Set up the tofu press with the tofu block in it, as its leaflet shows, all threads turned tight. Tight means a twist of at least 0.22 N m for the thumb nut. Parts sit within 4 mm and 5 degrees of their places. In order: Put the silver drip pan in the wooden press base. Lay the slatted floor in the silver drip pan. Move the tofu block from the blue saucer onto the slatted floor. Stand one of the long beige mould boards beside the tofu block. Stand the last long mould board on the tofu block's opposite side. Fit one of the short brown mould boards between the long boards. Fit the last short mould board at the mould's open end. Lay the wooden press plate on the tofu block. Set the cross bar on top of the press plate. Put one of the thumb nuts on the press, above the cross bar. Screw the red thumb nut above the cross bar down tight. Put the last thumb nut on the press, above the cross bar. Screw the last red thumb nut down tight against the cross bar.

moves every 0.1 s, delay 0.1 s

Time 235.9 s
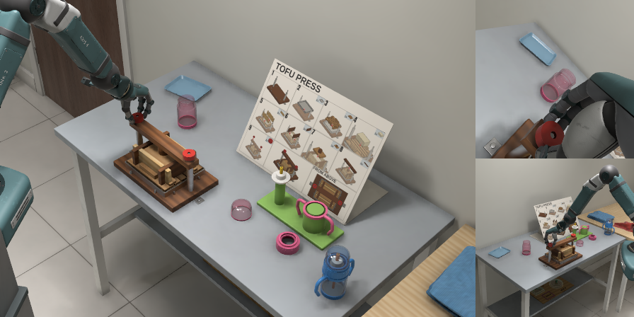C540 R432798646494600505564500576025t511526624i522565625m503567625e392673578

R503500497507515508500t510527491i499486495m501490497
R503500497508515508500
R503500497509515507500t512528490i498485494
R503500497509514506500
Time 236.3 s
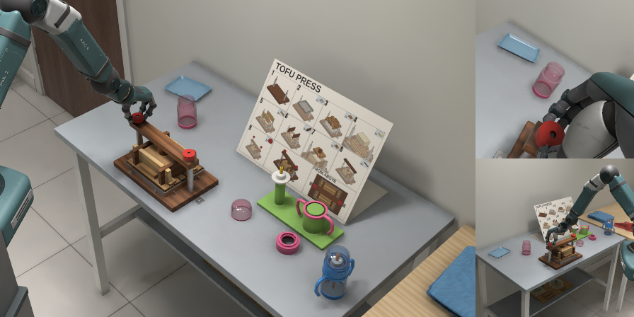C540 R432798646486597519579500561025t510526624i523565625m504567625e392673578

R503500497505509504500t514530489i497484494m500488496
R502500498502504502500t514531489i497483494
hold
hold
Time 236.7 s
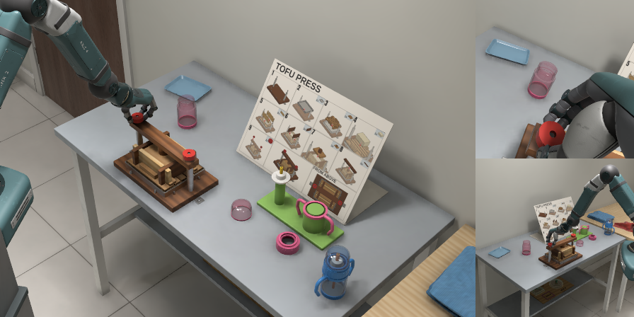C540 R432798646484596525584500555025t510526624i522565625m504568625e393673578

Rt512524492i498486495m501490497
R503500497t498507498i500496499m500497499
Rt492497499i501502500m500501500
Rt492496499i500504500m500504500
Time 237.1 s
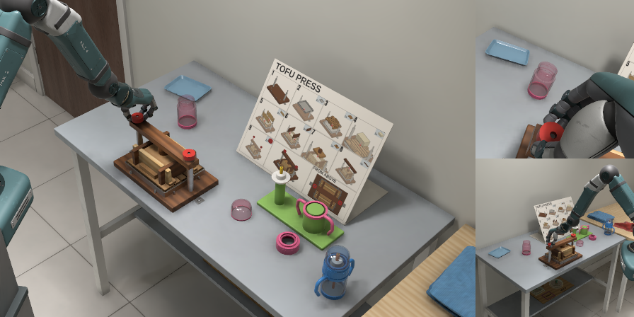C540 R432798647484595525584500555028t516525624i522566625m503568625e393673578

Rt493495500i500506500m500505501
Rt498489500i499512500m500513500
Rt501490500
Rt503495500i499506500m501505500
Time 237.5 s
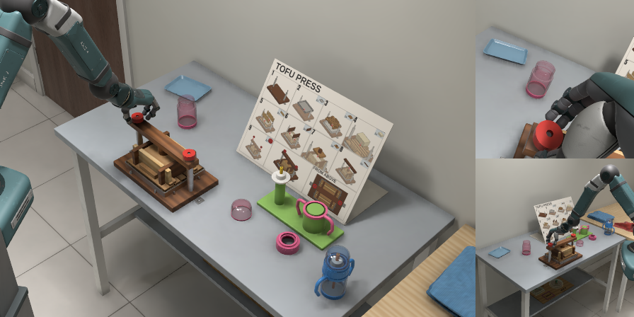C540 R433798646484595525584500554048t512516624i522577625m503579625e393673577

Rt503500500m501499500
hold
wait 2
R499500501496494497500
R499500502492488494500
